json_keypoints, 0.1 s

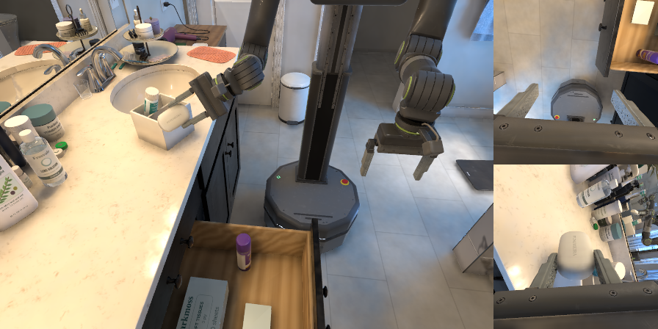R 491 -469 525, 22 -85 -48, -24 -52 82, 53. L 596 60 469, -1 0 -100, 0 -100 0, 110. Camera 1116 -206 943, -73 -10 -68, -12 99 -2
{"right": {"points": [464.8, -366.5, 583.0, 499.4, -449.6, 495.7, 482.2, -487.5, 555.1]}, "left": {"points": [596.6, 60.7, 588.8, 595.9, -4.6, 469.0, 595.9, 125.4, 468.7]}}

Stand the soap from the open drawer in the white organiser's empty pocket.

{"right": {"points": [450.3, -368.9, 596.9, 476.2, -453.6, 510.1, 473.4, -486.1, 563.7]}}
